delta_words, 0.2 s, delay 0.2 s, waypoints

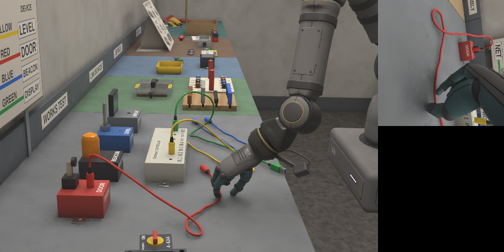R 80 417 911, -15 89 44, -95 0 -31, 10, tips 13 24 105, 13 55 106, 6 37 62. Base. Camera 1290, 0 29 96, 100 -1 0

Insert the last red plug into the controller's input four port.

R left 4 up 19 away 9 cw 1 close 1t500500500i500499500m500500500 B500500500
